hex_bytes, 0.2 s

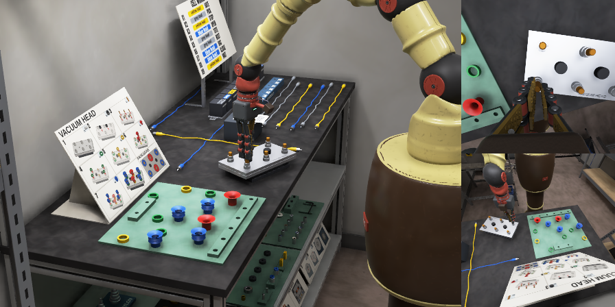R 47 905 2098, 0 100 0, 60 0 80, 9. Camera 1006, 0 40 92, 100 1 0

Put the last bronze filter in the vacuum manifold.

7FB807829800800800FFF
